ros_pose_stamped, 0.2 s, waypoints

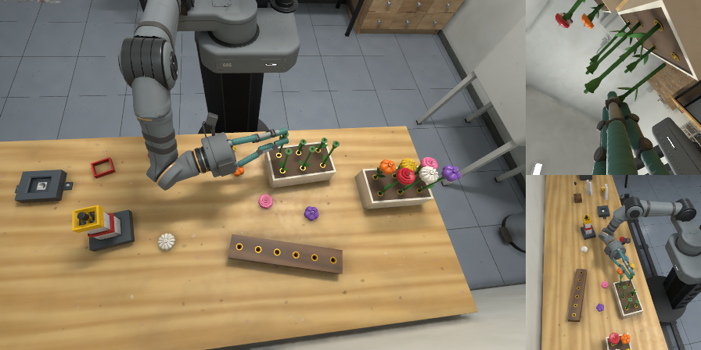R 411 103 172, -26 96 6, -2 6 -100, 17. Base. Camera 764 -32 730, -40 12 -91, 10 99 9
pose: {position: {x: 0.4111, y: 0.1031, z: 0.1720}, orientation: {x: -0.679, y: -0.088, z: 0.095, w: 0.723}}
gripper: {position: 0.0171}
base: {forward: 0.0000, left: 0.0000, turn_left: 0.000}

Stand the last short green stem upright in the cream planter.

pose: {position: {x: 0.4110, y: 0.1026, z: 0.1670}, orientation: {x: -0.677, y: -0.088, z: 0.095, w: 0.724}}
gripper: {position: 0.0127}
base: {forward: 0.0000, left: 0.0001, turn_left: 0.000}
